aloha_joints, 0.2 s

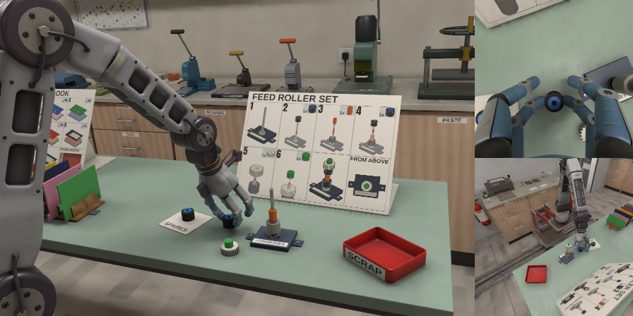R joints 22 13 123 0 22 90, 795 -198 39, 34 -14 -93, -37 -93 0, 43, tips 19 -29 146, 18 29 146, -18 22 147, -18 -21 147. Torso joints 279. Camera -91 -617 552, 85 38 -35, 38 -92 -8
[0.391, 0.227, 2.143, -0.003, 0.393, 1.565, 0.34, 0.019, -0.029, 0.146, 0.018, 0.029, 0.146, -0.018, 0.022, 0.147, -0.018, -0.021, 0.147, 0.279]

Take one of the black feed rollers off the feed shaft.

[0.391, 0.242, 2.157, -0.003, 0.364, 1.567, 0.34, 0.019, -0.029, 0.146, 0.018, 0.029, 0.146, -0.018, 0.005, 0.141, -0.018, -0.006, 0.142, 0.279]
